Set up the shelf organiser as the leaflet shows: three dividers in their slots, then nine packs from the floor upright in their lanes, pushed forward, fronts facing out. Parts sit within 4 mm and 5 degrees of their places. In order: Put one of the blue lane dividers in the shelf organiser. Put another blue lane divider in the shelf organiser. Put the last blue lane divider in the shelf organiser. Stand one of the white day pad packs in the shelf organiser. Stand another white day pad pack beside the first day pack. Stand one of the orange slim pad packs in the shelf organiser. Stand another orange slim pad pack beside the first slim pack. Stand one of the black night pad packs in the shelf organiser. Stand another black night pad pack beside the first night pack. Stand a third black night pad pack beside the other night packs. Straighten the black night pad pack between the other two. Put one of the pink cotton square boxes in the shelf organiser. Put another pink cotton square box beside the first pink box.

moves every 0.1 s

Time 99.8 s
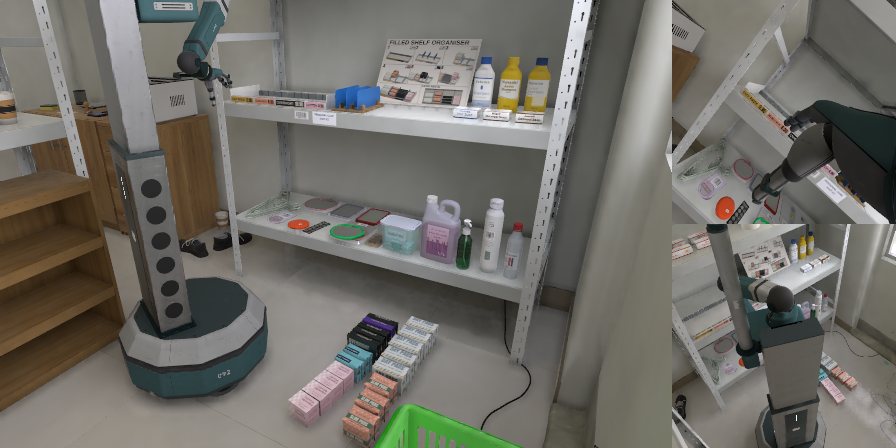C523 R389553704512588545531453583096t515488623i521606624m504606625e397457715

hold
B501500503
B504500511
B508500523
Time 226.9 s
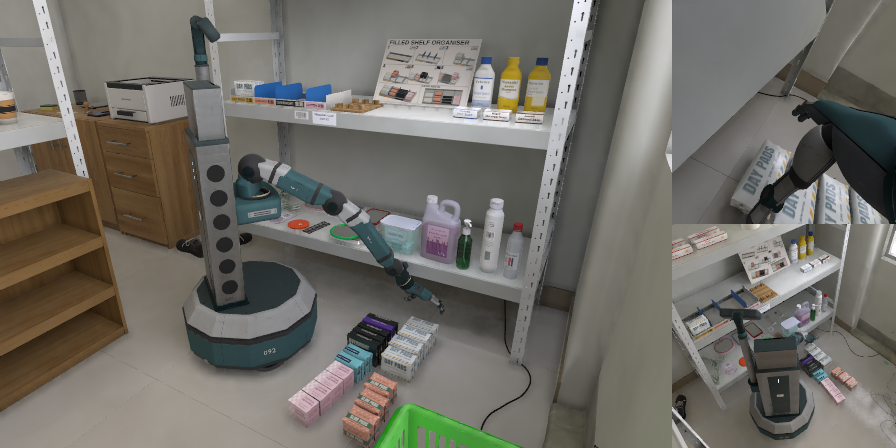C523 R592766652516595528585501447096t515467609i521627610m504627611e499650658

R500521500e500521500
R500521500e500521500
R500520500e500521500
R500519500e500519500
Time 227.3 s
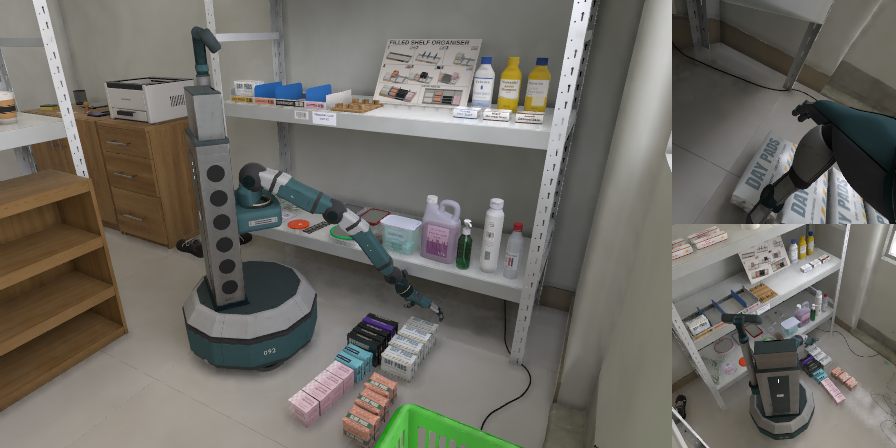C523 R592775652516595528585501447096t515467609i521627610m504627611e499660658

R500520500e500520500
R500520499e500520500
R500520500e500520500
R500518500e501518500
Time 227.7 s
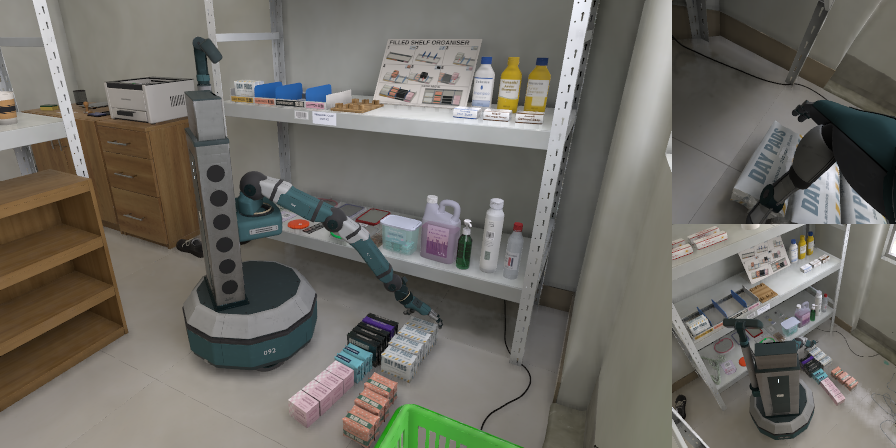C523 R592784652516595528585501447096t515467609i521627610m504627611e499668658

R500518500e501518500
R500519500e500519500
R500520500e500521500
R500518500e501517500
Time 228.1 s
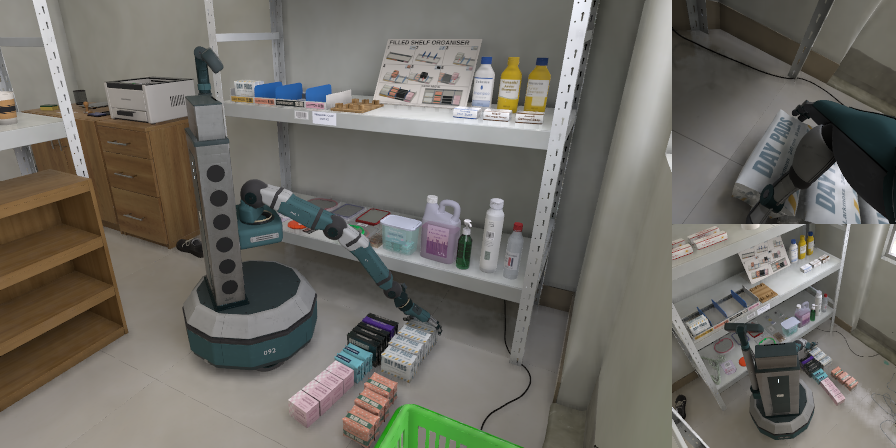C523 R592792652516595528585501447096t515466609i521627610m504627611e499676658

R500512500e504509499
R500506500e503503499
hold
Rt499501501
hold
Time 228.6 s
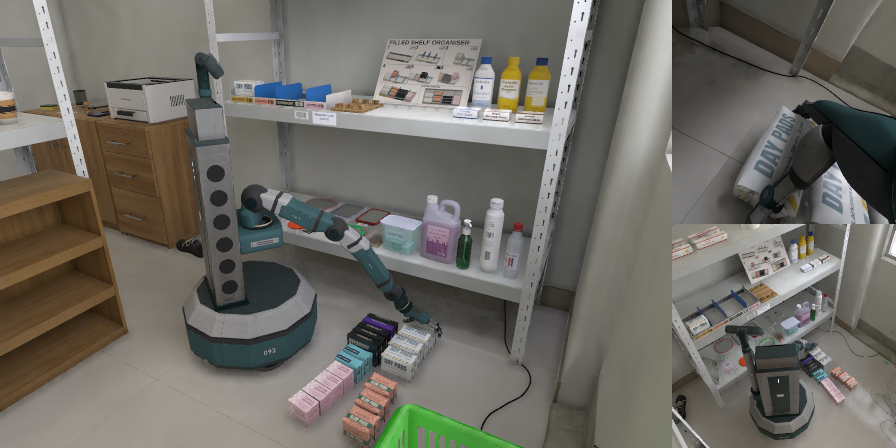C523 R592794652516595528585501447096t516466608i521627610m504627611e500678658

hold
Rt499506506i500490508m500490508
Rt500512509i500487509m500488509
Rt500513509i500487509m500488509
Ri500486508m500487508
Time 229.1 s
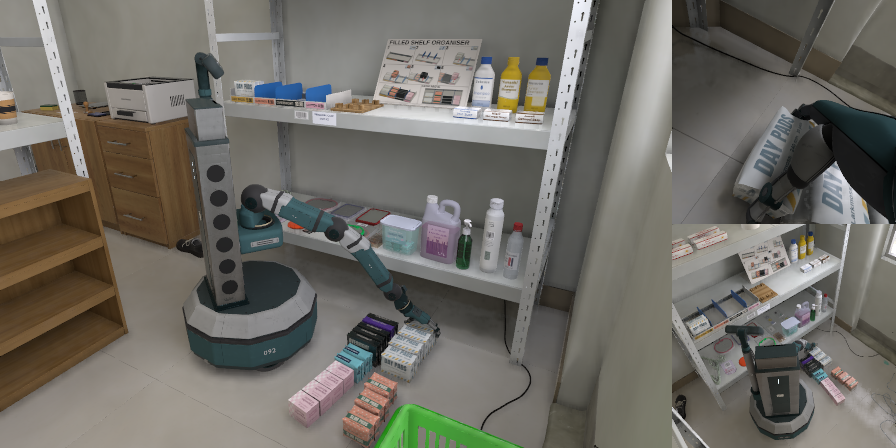C523 R592794652516595528585501447096t516472614i521617618m504617619e500678658

Ri500488507m500488506
Rt499501501i500494504m500494503
Rt499495496m500499500
Rt499502500i500493503m500496501
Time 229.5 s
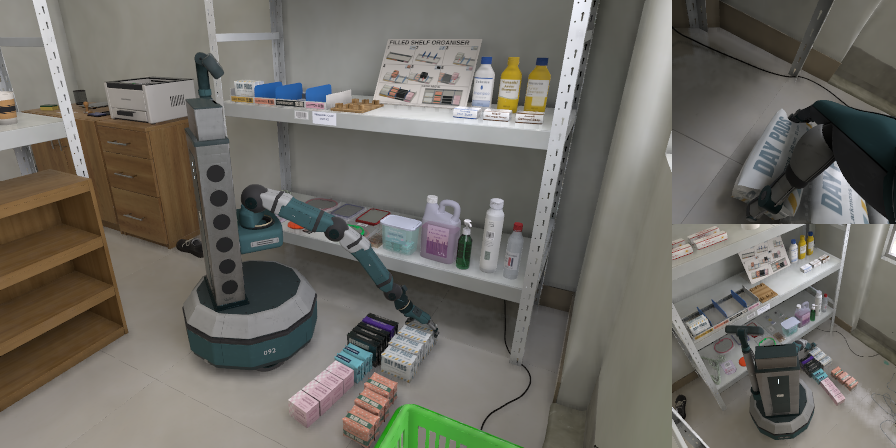C523 R592793651517595527585500447096t516473616i521612622m504609624e500678658

Rt499509503i500488504m500493502
Rt499513506i499487504m500492502
hold
Rt500509504m500496501
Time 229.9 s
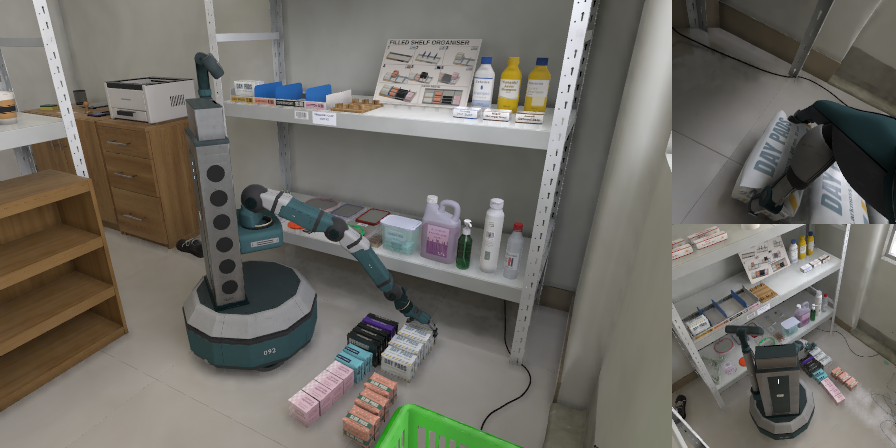C523 R593793651517595527585500447096t516479618i521604625m504604625e500678658

Rt499510504i500491503m500494501
Rt499509503i500490503m500494500
Rt499509503i500489503m500493500
hold
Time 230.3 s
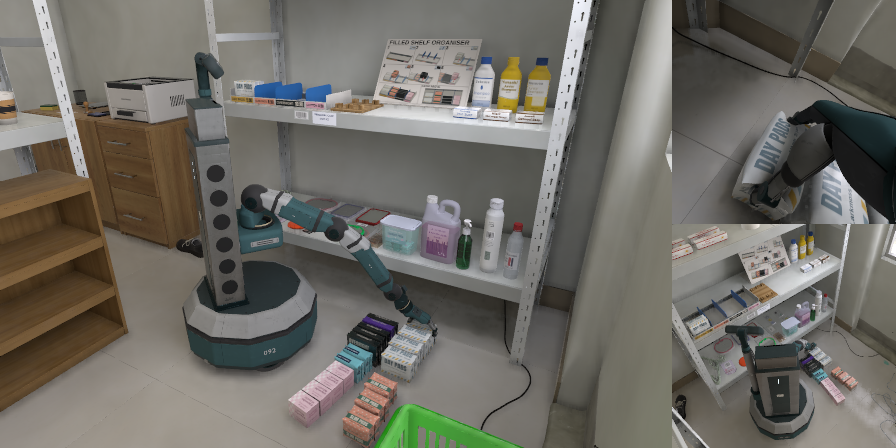C523 R593793651517595527585500447096t517485621i521601626m505600625e500678658

Rt499507502i500490502m500495500
R498501500t498508502i500490501m499495500
R498496500i500491501e499495500
R499489500t498504501i500493501e498489500
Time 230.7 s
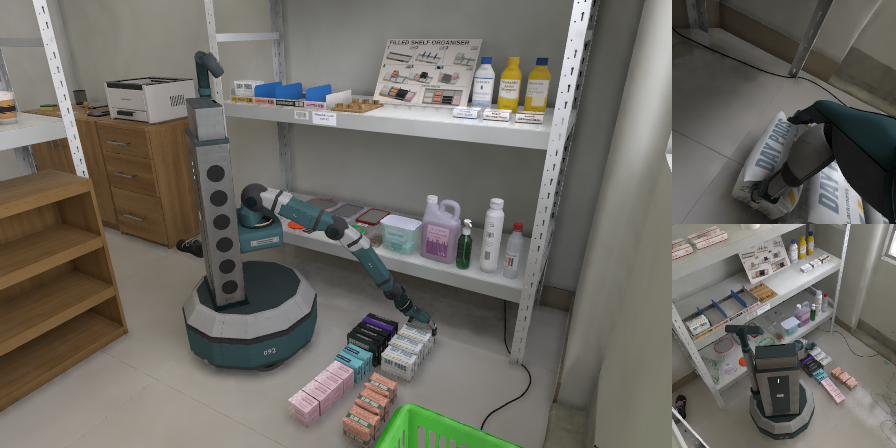C523 R592792651516595527585501447096t516488622i521598626m504599625e500677658

R500482501t498502500i500495500e499482500
R500476500t499500500i500496500m500497500e502475500
R500473500t499500500i500497500e503471500
R500476500e501475500
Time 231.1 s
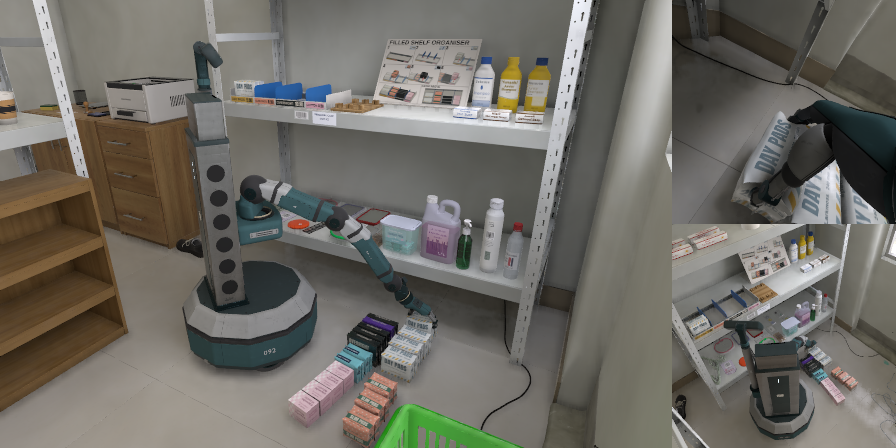C523 R592782651516595527585501447096t516484621i521599625m504599625e501667658

R500478500t500501500e501477500
R500481500e500482500
R500481500e499482500
R500480500e499480500
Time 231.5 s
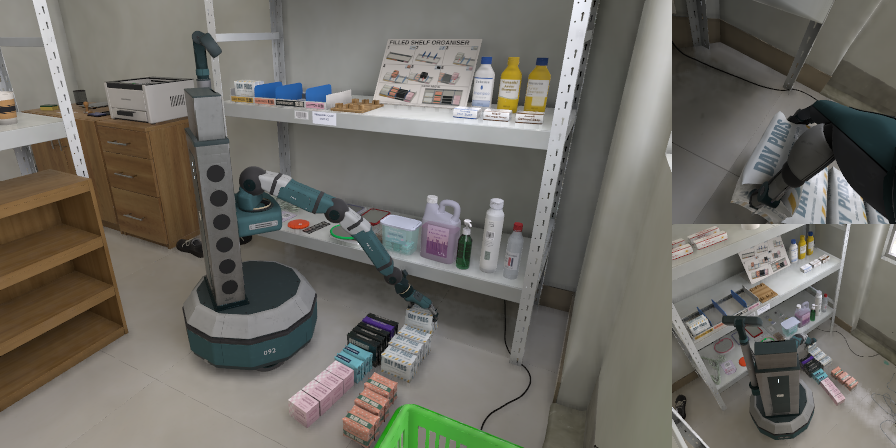C523 R592773651516595527585501447096t516483620i521599625m504599625e501658658

R500478500t499502501e500478500
R500478500i500497501e500479500
R500477500m500497500e500478500
R500477500e500476500
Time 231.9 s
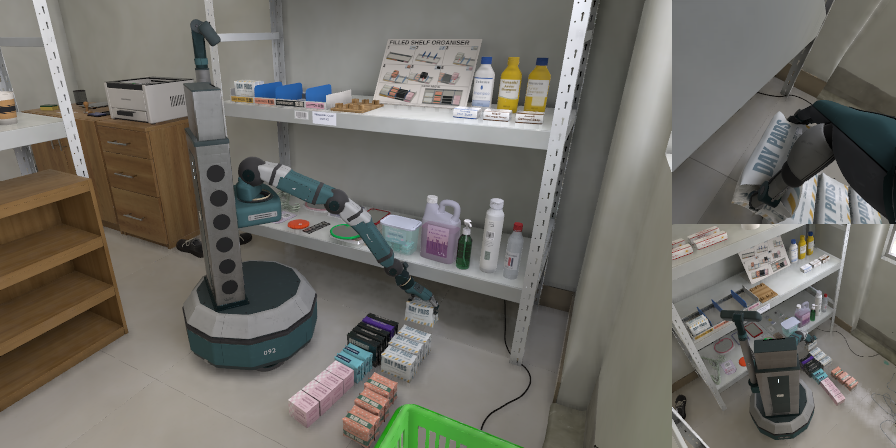C523 R592764651516595527585501447096t516482620i521600625m504599625e501649658

R500479500e500479500
R500479500e500479500
R500479500e500479500
R500481500e499482500
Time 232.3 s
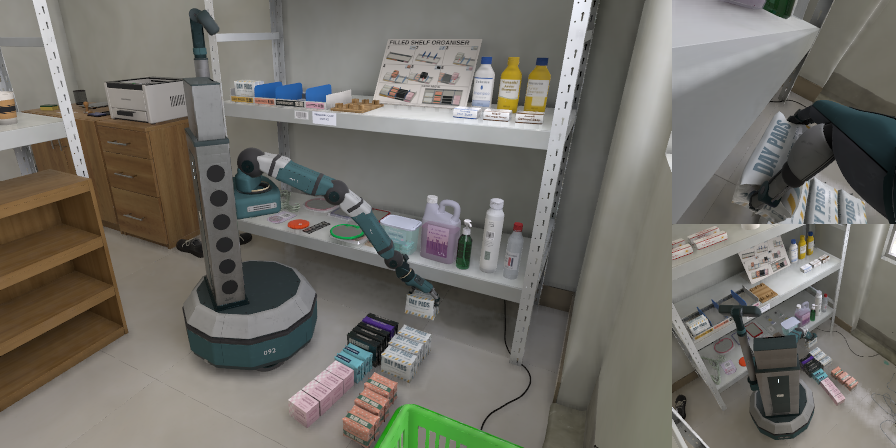C523 R592755651516595527585500447096t515482620i521600625m504599625e501640658

R500487500e497490501
R500493500e498496500
hold
hold
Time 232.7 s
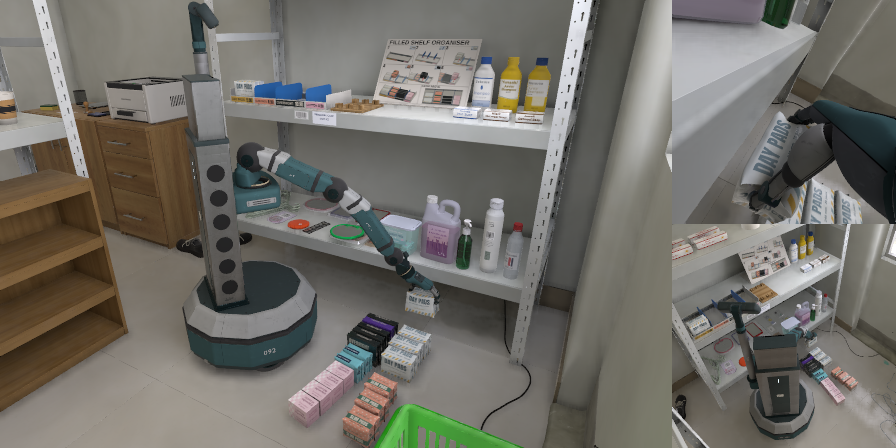C523 R592752651516595527585501447096t515482620i521600625m504599625e500637658

hold
hold
R498491500
R496481500
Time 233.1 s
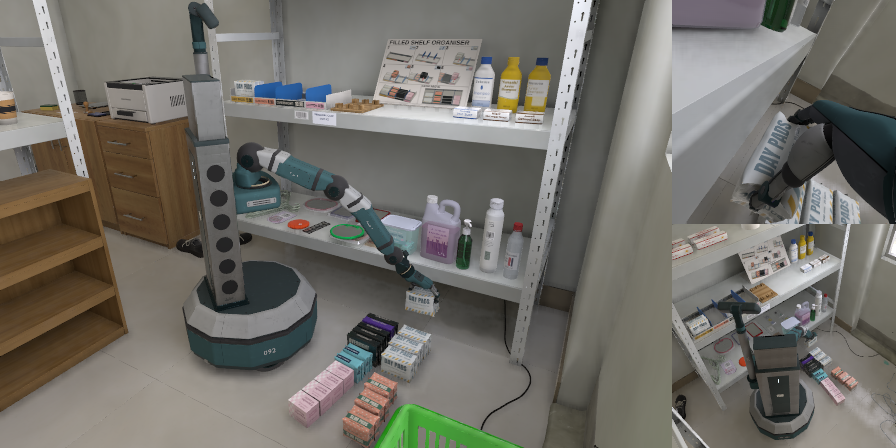C523 R592750651517595527585500447096t515482620i521600625m504599625e501635658

R493464501499500499500
R487452502
R479444503500500498500
R471442504500500498500
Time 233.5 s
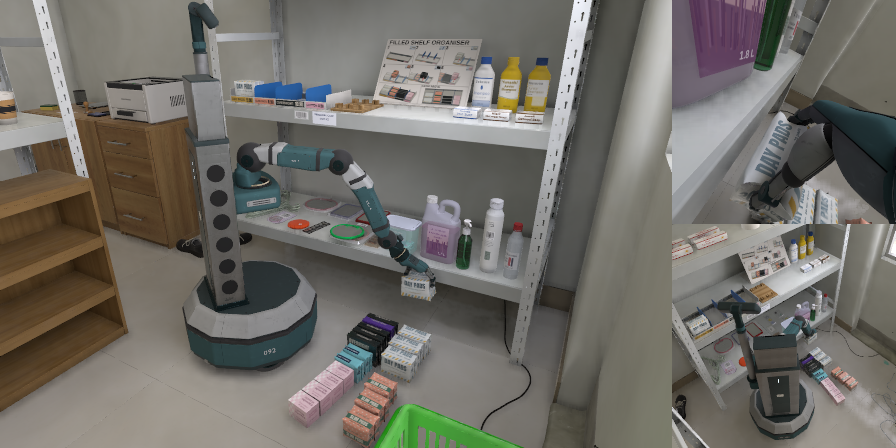C523 R585730652520594527585497447096t515482620i521600625m504599625e505609657

R465442505499500498500
R461444506499500497500
R460445506499500496500
R461444505500500496500
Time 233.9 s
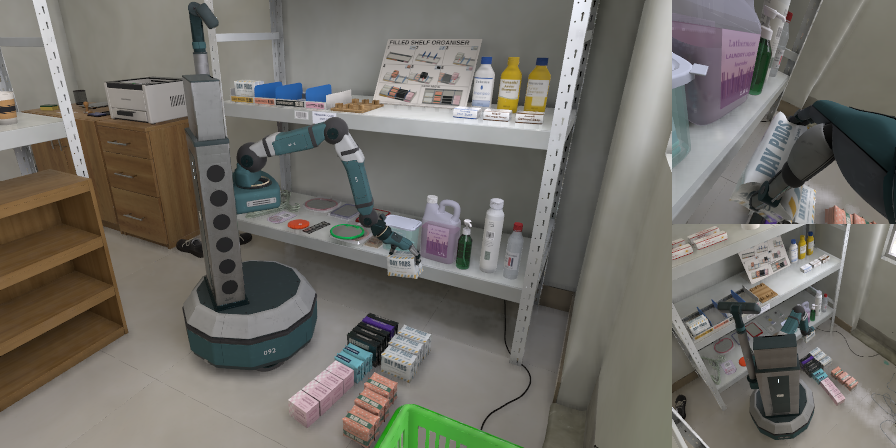C523 R568706654526593525584491447096t515482620i521600625m504599625e501580657

R464442504500501497500
R468440503500501497500
R473439502
R477437501500500499500
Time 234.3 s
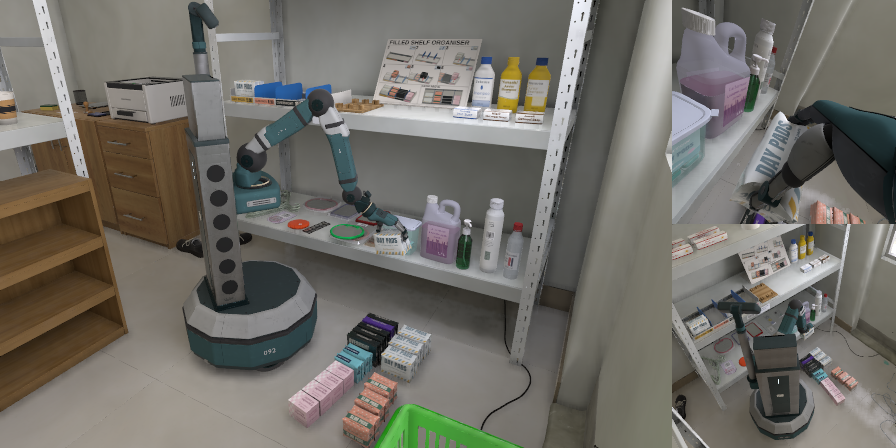C523 R556680654530592525583487446096t515482620i521600625m504599625e488556658

R481435500
R484434500500501500500
R487432499
R489432498
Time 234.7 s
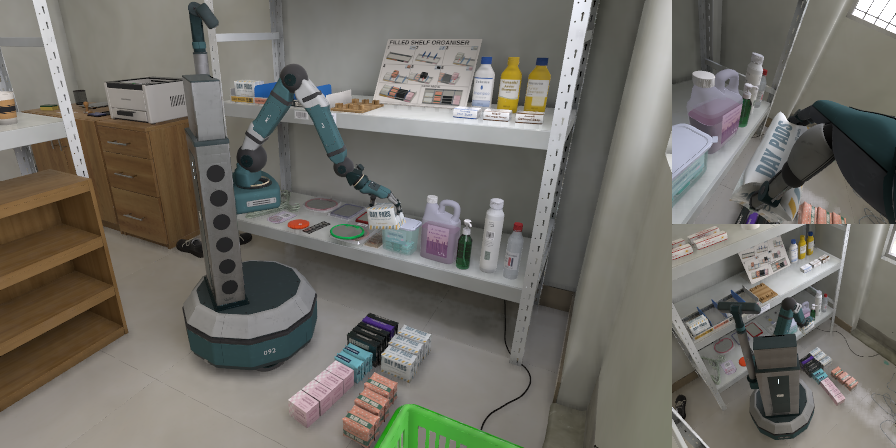C523 R549652653531592524582486445096t515482620i521600625m504599625e465535662

R491432497500501501500
R493432496
R495431495500501500500
R496431495500501500500
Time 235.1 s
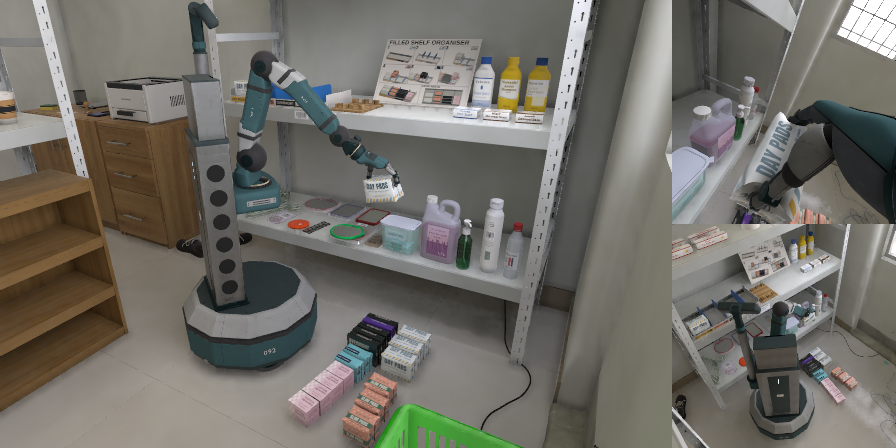C523 R546623652532592523581486444096t515482620i521600625m504599625e440525666

R498431496
R499431497500501501500
R499431498
R500431501
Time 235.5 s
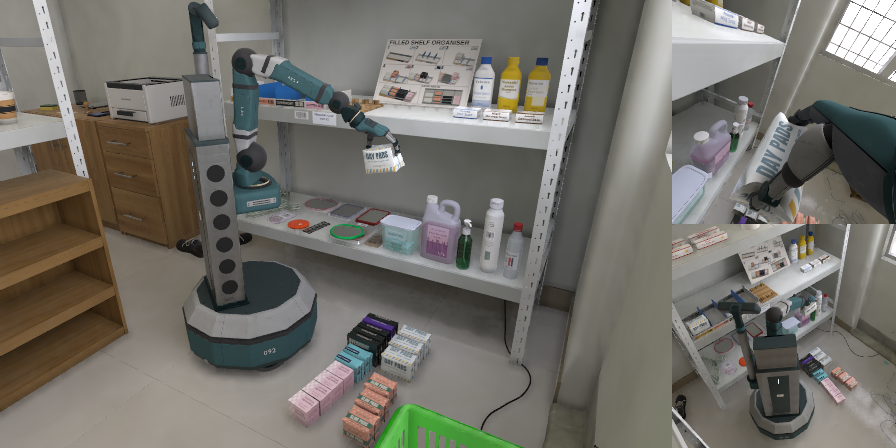C523 R545594651531592523581487443096t515482620i521600625m504599625e423522669

R501432505500499501500
R502434509500497502500
R504436515500496503500
R507440523501495504500
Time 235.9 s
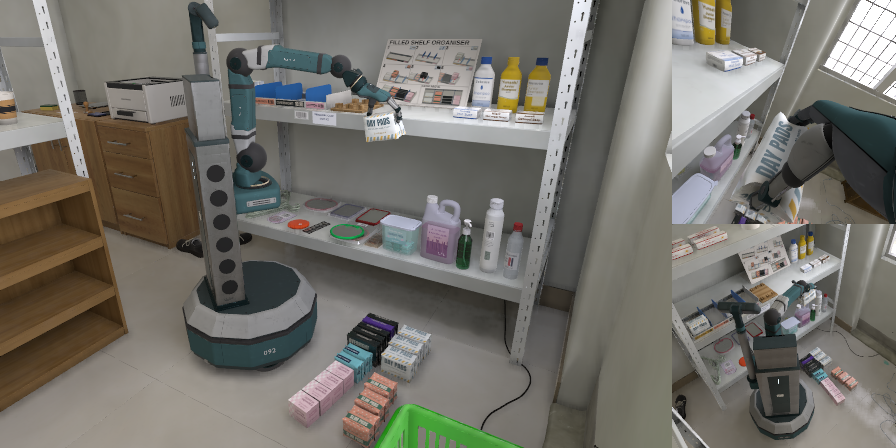C523 R546566655527593525584490446096t515482620i521600625m504599625e418522670

R510448535501492505500
R512457546501489505500
R515469556501487504500
R517481563501486504500
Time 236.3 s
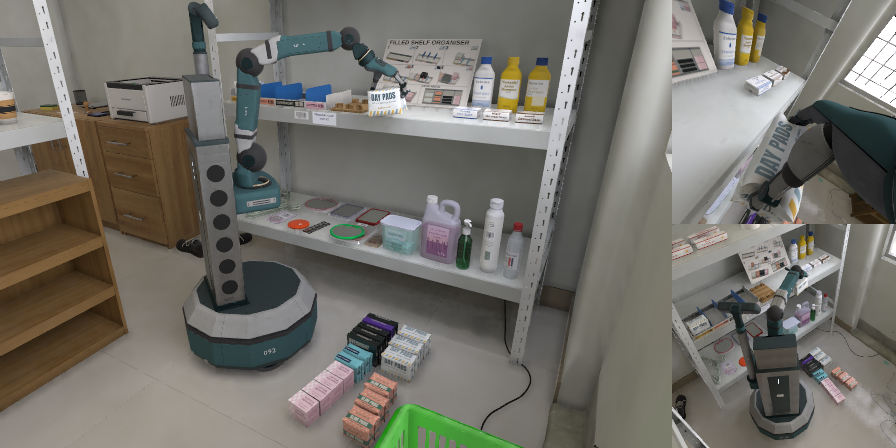C523 R551549675516595528592496460096t515482620i521600625m504599625e427523670

R518492568500486503500
R518499568500486502500
R515505562501488502500
R512510553501491501500
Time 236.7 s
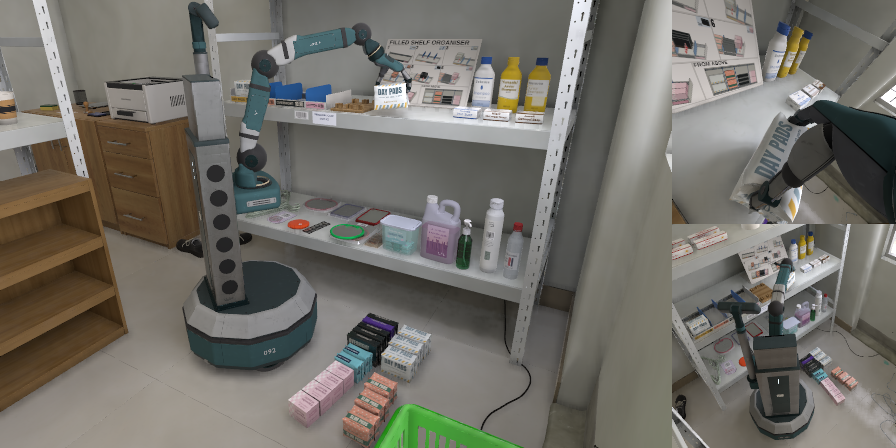C523 R557549700507595530598500478096t515482620i521600625m504599625e439524673

R508514536501494500500
R504516521
R502514510501499500500
R500509504
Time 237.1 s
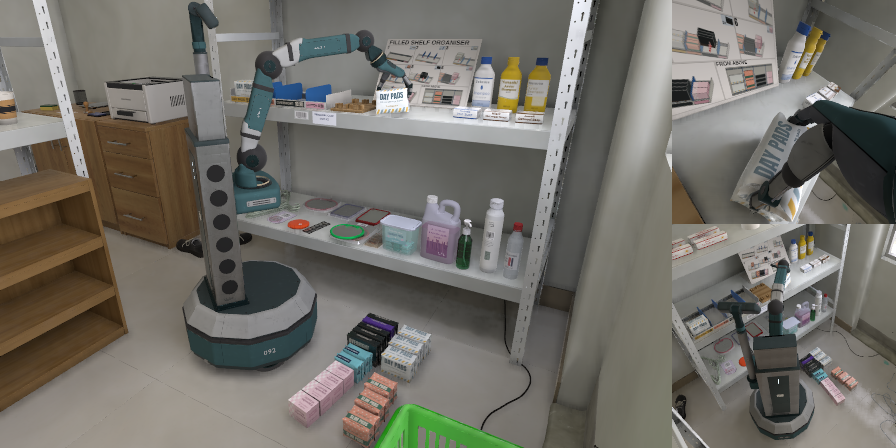C523 R559555708505595531598500482096t515482620i521600625m504599625e442525675

R500505501
hold
hold
hold
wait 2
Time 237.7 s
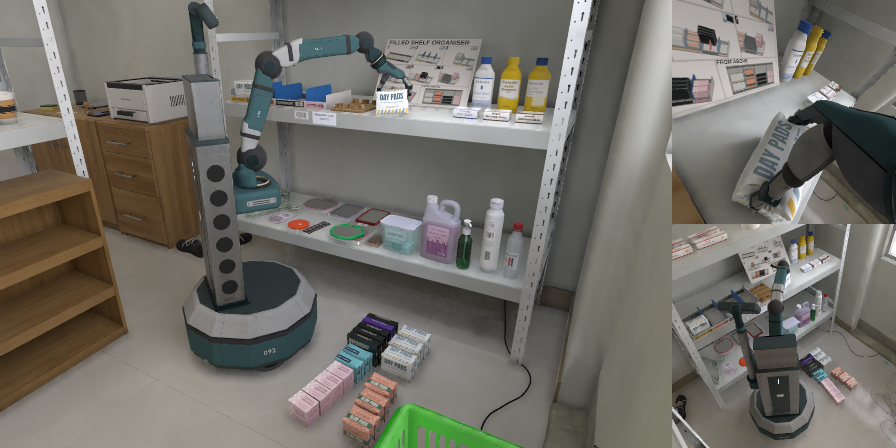C523 R559556708505595531598501482096t515482620i521600625m504599625e442525675

Rt500502500i501498500m500498500
Rt500500499i501504499m500505499
Rt499498498i501511495m500513496
Rt499498498i500514494m500515495
Rt499499499i500511495m500512496
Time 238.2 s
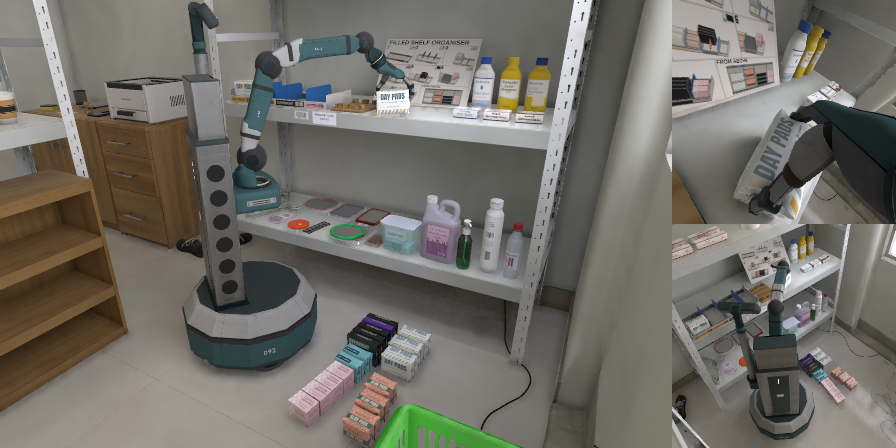C523 R559556708505595531598501482096t515478618i521612620m504613621e442525675

Ri500508496m500509496
R500500499501501499500i500502499
R499500499503503499500i500499500m500502499
R499500498507507497500m500498501
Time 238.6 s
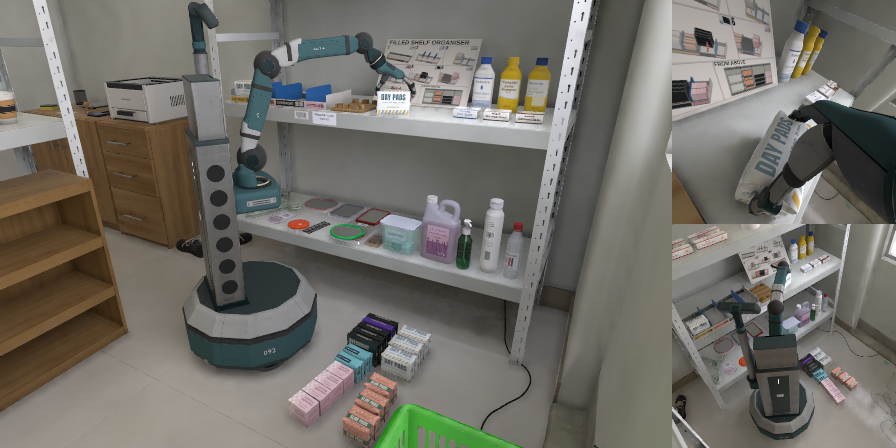C523 R559556708508594534598500479096t515478618i521616618m504619618e441525674

R499501497513513495500
R498501496518517493500m500497501
R497502496521518491500t501502501
R497503496523517489500t501505502i500498501m500498500
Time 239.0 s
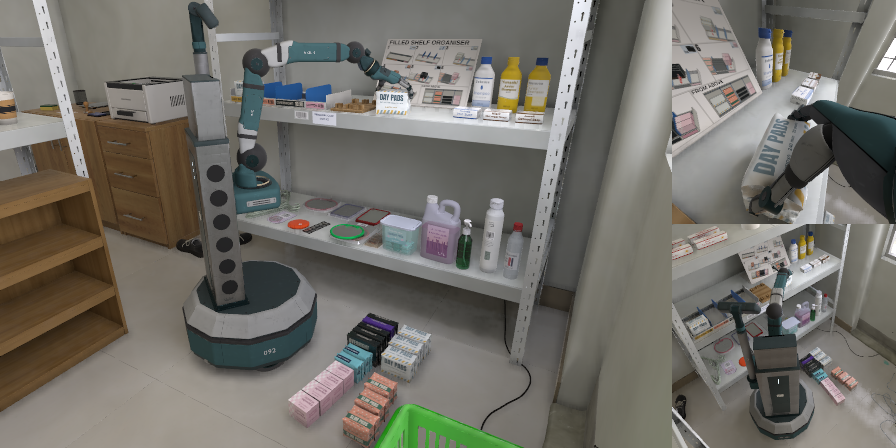C523 R559556708528580553589498455096t515478618i521615618m504617619e432523672

R498503497522515488500t500507503i500497502m500497501
R498503498518511490500i500497501
R499502499512507493500
R500502499507504496500
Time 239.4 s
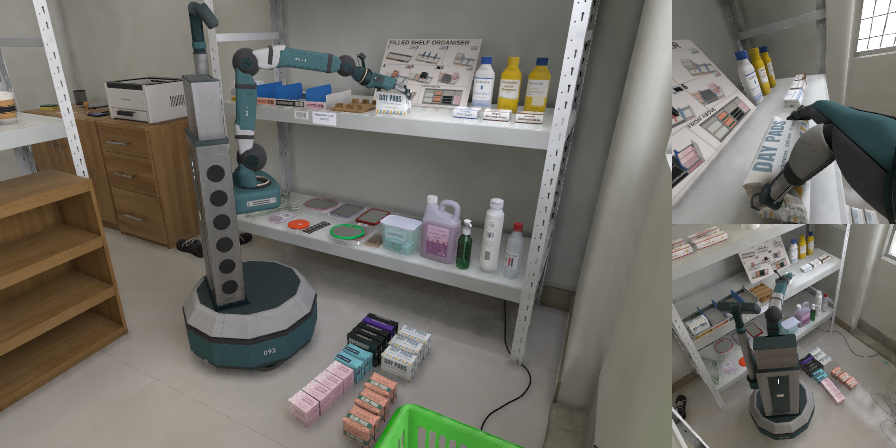C523 R559556707546560565582499443096t515483620i521612619m505616619e423522671

Rt501497499i500504498m499502499
R500501500t498490496i500509495m499506496
Rt500488494i500511493m499508494
Rt502489493i500509494m500507495
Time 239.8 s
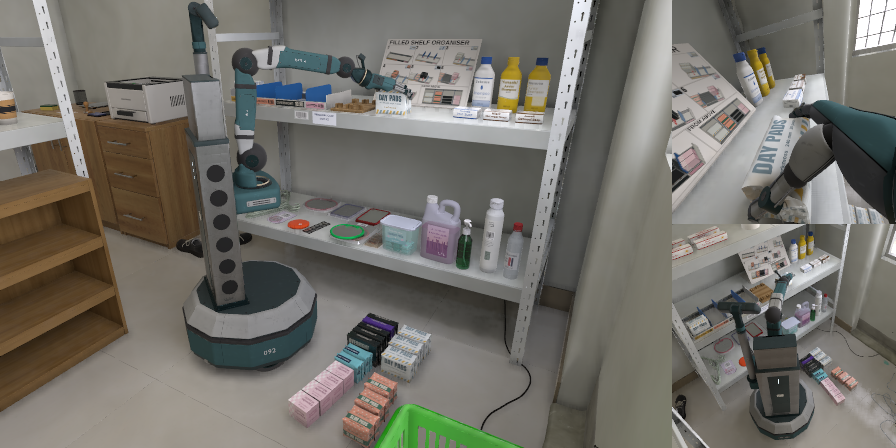C523 R559556707547559565582499442096t515472615i522621614m504623615e423522670

Rt499493493i499506495m500504496
Rt498496494i499504497m500501499
Ri499502499
R500499500500500500500t500502500i500499500
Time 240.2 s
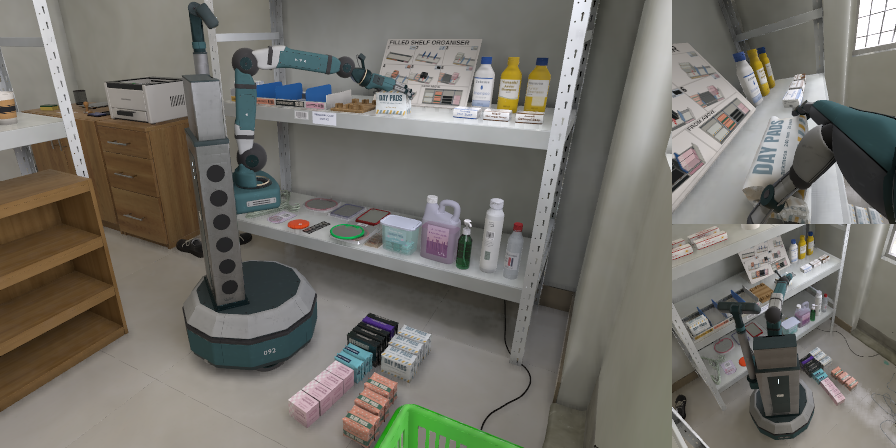C523 R559556707547560565582500442096t514466608i521626610m504625613e423522670

R501494500499500501500t501506505i500496503m500498501
R501488500496498502500t501507506i500495503
R501481500491495505500
R501477500486492508500t500503502
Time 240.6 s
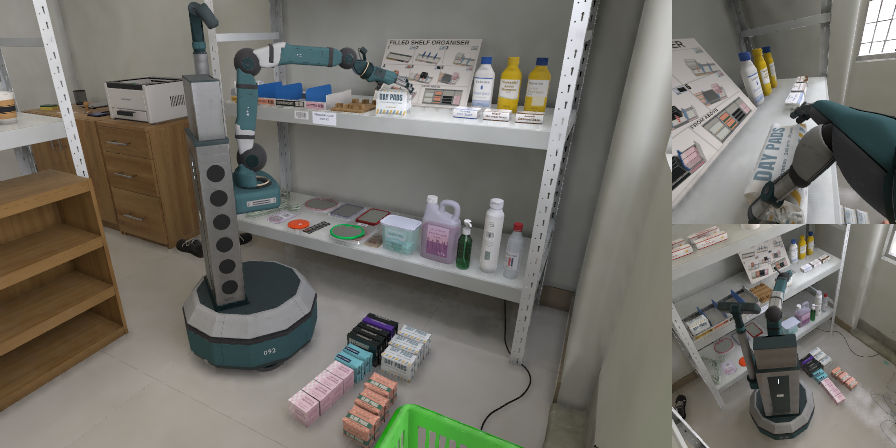C523 R559550707540568561584499446096t515473614i521621613m504623614e425522671

R502477500481488510500t500496498i500502499m500501500
R502481501477484511500
R502487502474480511500t500496498
R502492503473476510500
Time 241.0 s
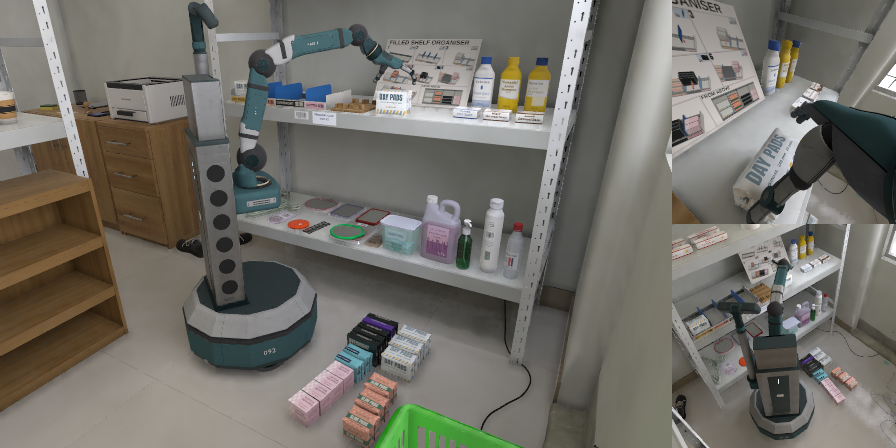C523 R558544707515590540595498470096t515469612i521623612m504624614e437524673

R503496505473472507500
R502499506474469503500t500506504i500491507m500490507
R500500506474467500500t500512507i500488508m500488508
R499500505474465497500t500512507i500487508m500488508
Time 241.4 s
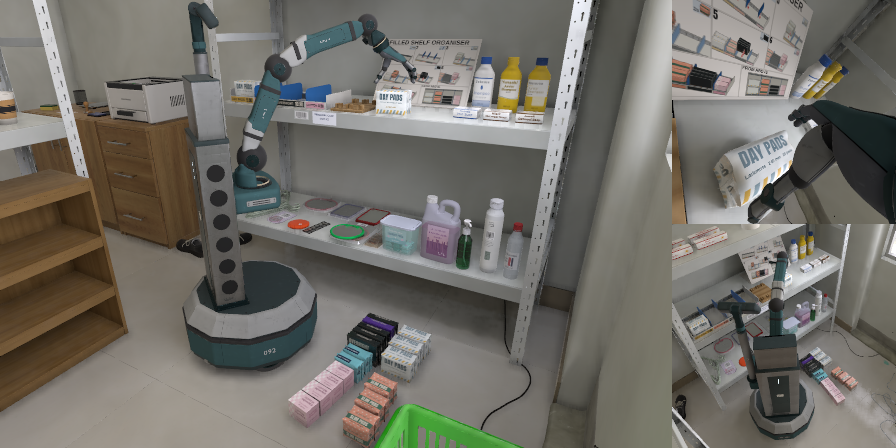C523 R558544707501600505598498517096t515476617i521615619m504615620e450528677

R498500505475465494500i500487507m500488506
R497501505476465490500i500490505m500489504
R496501504477467487500t500503502i500496503m500496503
R495502503478469484500t500505503i500497502m500497501
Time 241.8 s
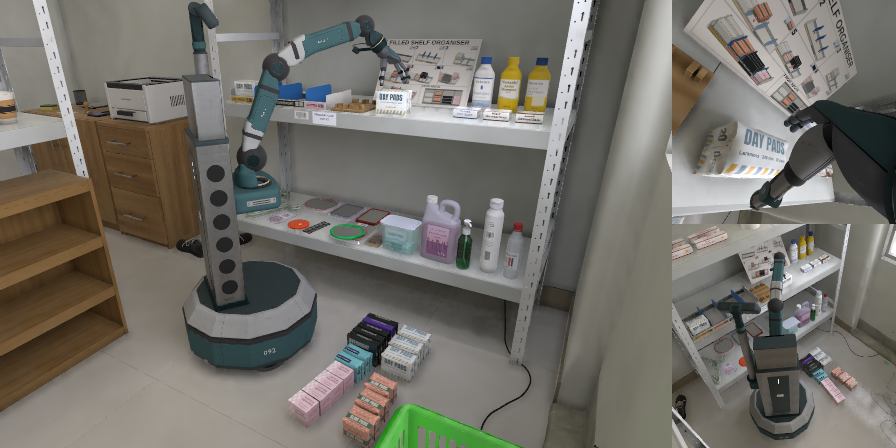C523 R558544708523594475577498564096t515483621i521605624m504605625e448527678

R495502502479472481500t500507503m500498500
R495502501481476479500t500505502i500497501
R495503501483480479500t500505502
R495503501486484481500
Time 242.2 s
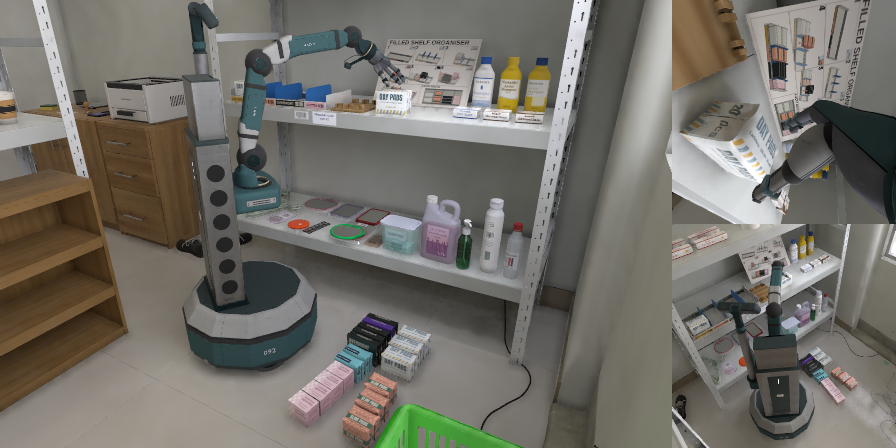C523 R558545708559573466551499586096t515489623i521601626m504603625e434523674

R497502500491490486500
R498502500495495491500
R499501500498498496500t500501500
R500500500499499499500
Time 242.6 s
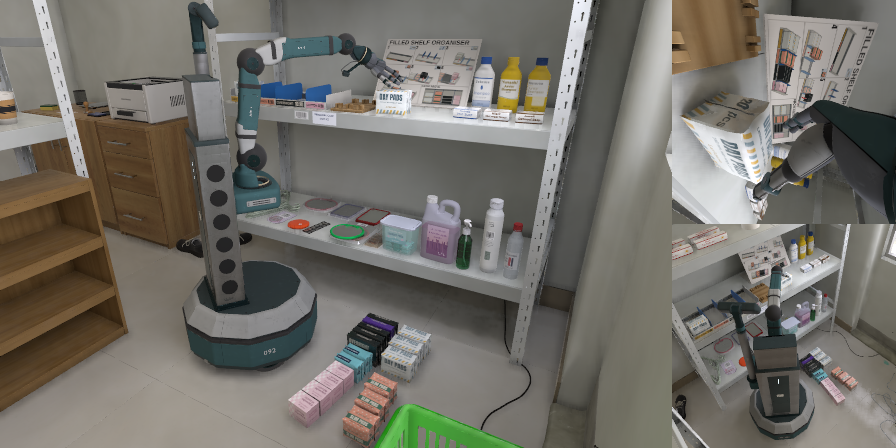C523 R557545708569563465545500590095t515491624i521601626m504603625e427523672

hold
hold
hold
R499503500
R499508500500500499500
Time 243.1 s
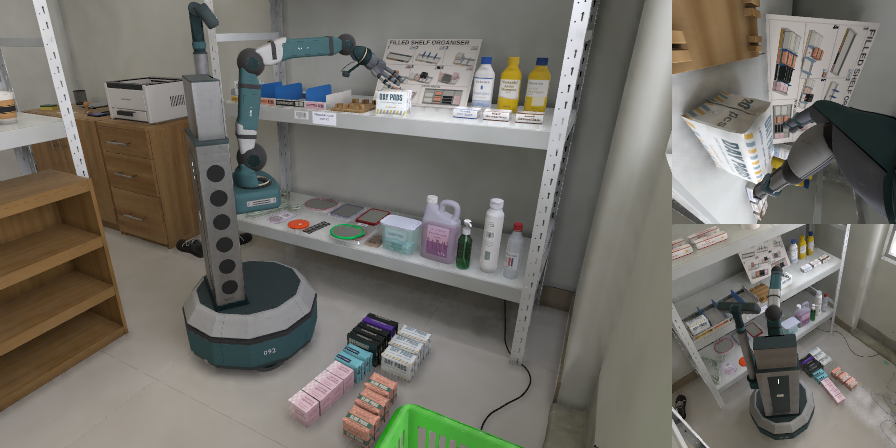C523 R557546708569563465544500590095t515491624i521601626m504603625e427523672

R499514500499499498500
R499519500499499498500
R499521500
R499520500
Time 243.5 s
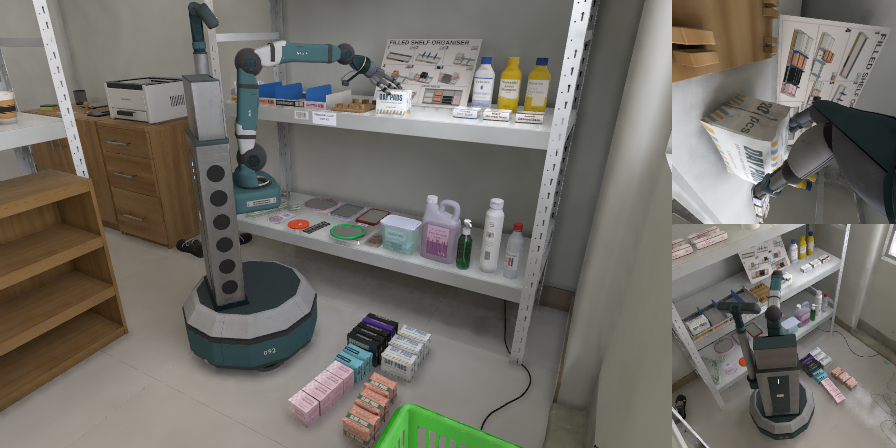C523 R557553708571561466543500590095t515491624i521601626m504603625e425522671

R500515500
R500510500t500507500i500498499m500493500
Rt500514500i500492499m500487500
Rt500513500m500487500
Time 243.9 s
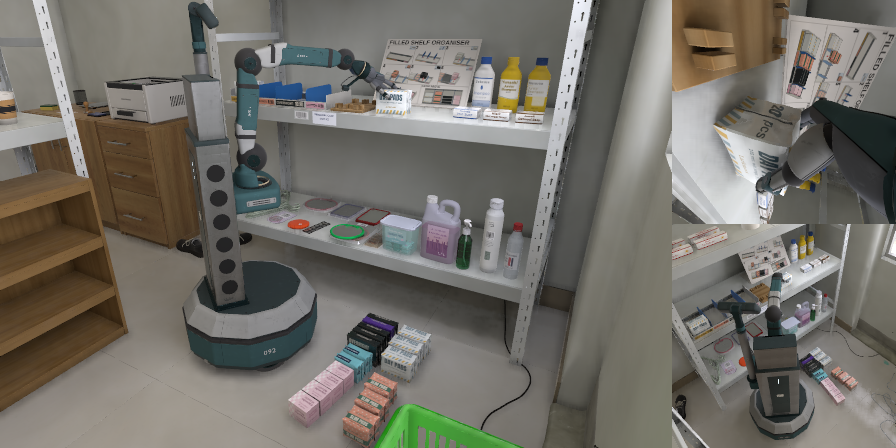C523 R557557708571561466543500590078t515501624i520594627m504594625e425522671

Rt500506500i501494498m500495500
Rt500503500i501504499m500499500
Rt500508500i500500501m500496500
Rt500512500i500497501m500495500
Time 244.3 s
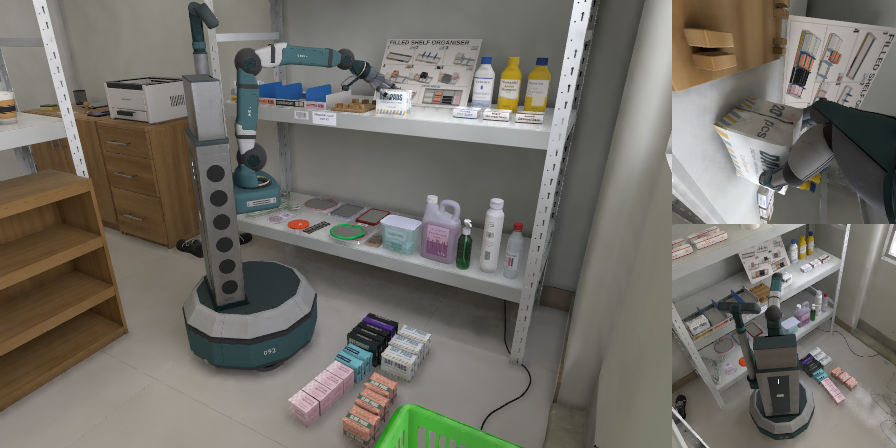C523 R557557708571561466543500590069t515507624i521594626m504589625e425522671

R500500500502502503500
R501499500504504507500i500496500m500497500
R503498500507507512500m500497500
R504497500511512517500t500503500i500499500
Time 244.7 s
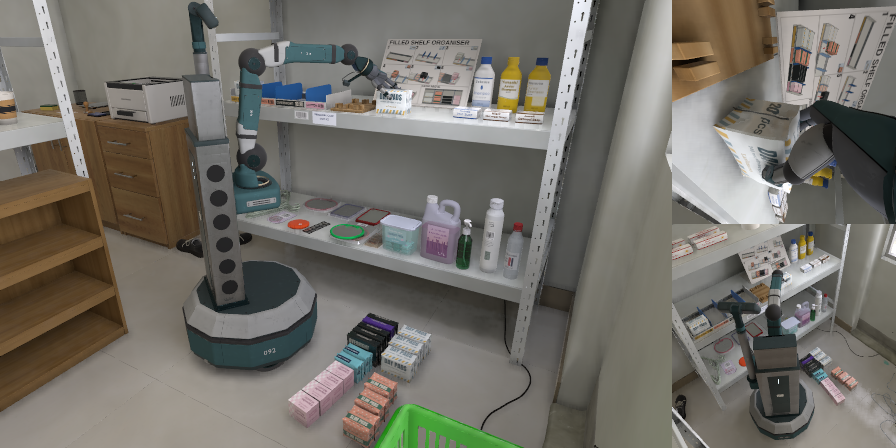C523 R557557708559573466551499586061t515512624i521590626m504587625e428523672

R504497500515517520500t500502500
R505497499516520521500t500501500
R505497499518523520500i500500499
R505498498519527517500t500501500
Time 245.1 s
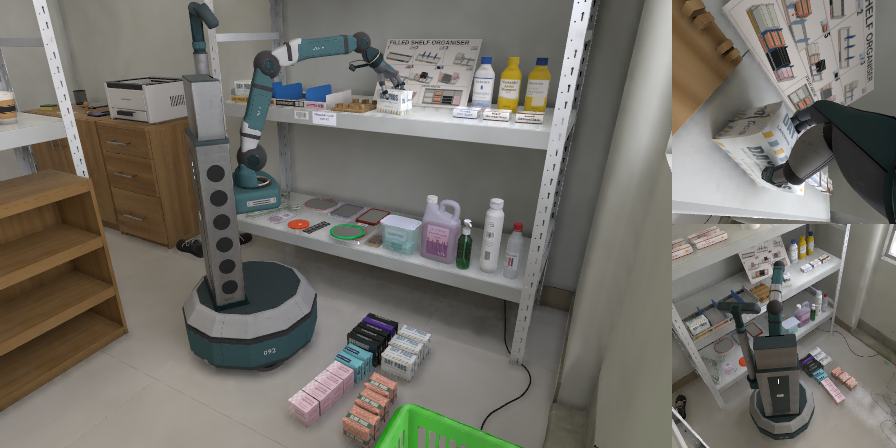C523 R558556708524593474575499566062t515511624i521590625m504586625e441525676

R504498497521530515500t500501500i500501500
R504498496521531512500
R503499496522532509500
R501500495523533507500i500499500
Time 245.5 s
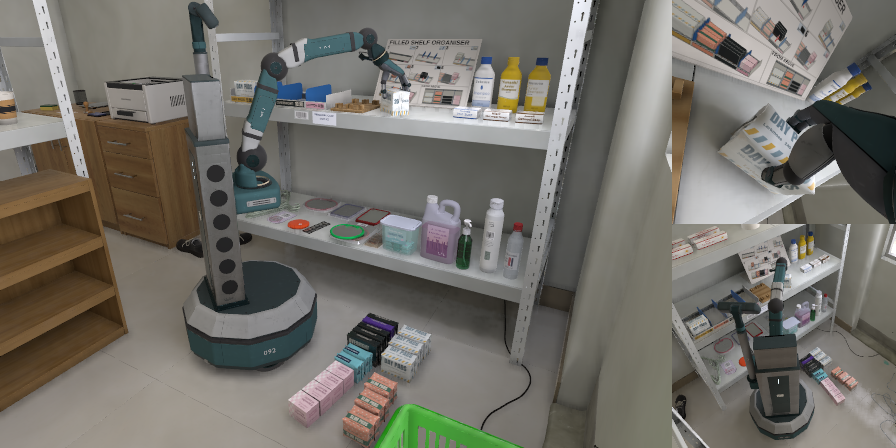C523 R558556708501600500597499524064t515510624i521592626m504586625e447527677

R500500494524534504500
R500501495525532501500
R499501495525530497500
R498501495524527495500
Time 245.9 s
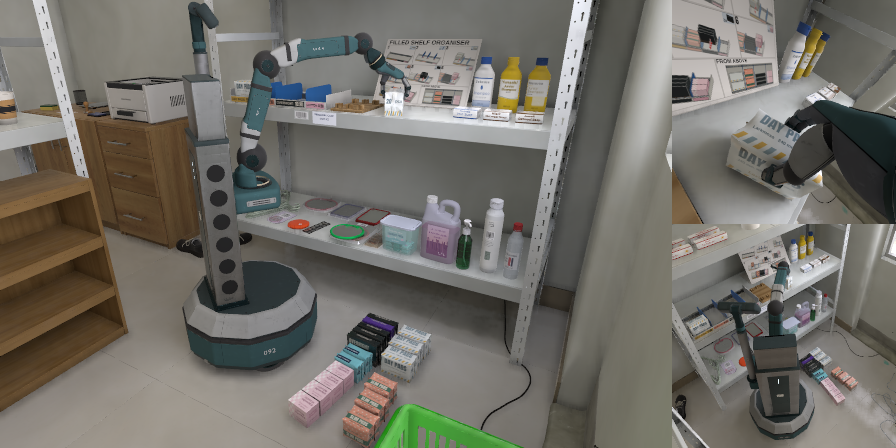C523 R558556707509593534597498478064t514510624i521592625m505586625e440525674

R497501495521522495500t501501500
R498502496515515496500
R500501498506505499500t501499500m499500500
R501500500497497501500t500494500i500501500m499504500
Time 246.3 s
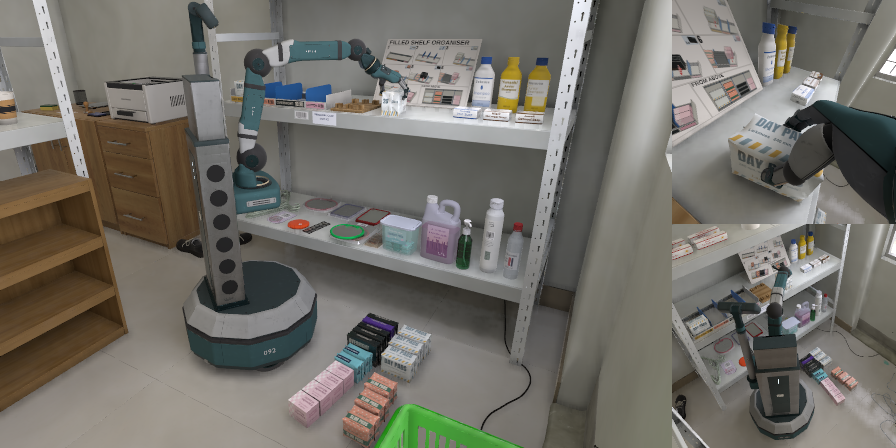C523 R558556707520586547592499462065t515509624i521592625m505587625e433523673

R501500501493494503500t500491500m499506500
R501500501493494503500t500492500i500501500m500506500
R501500501496496502500i500501500m500505500
Rm500502500
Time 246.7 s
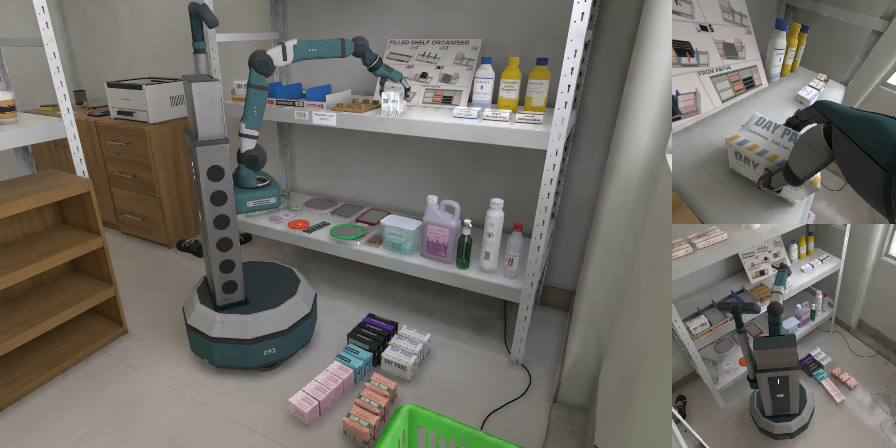C523 R558556707514590541595500469078t515500624i521593625m504594625e436524673

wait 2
Rt500506500i500494500m500494500
Rt500512500i500488500m500488500
Rt500512500i500488500m500488500
Rt500502500i500499500m500497500
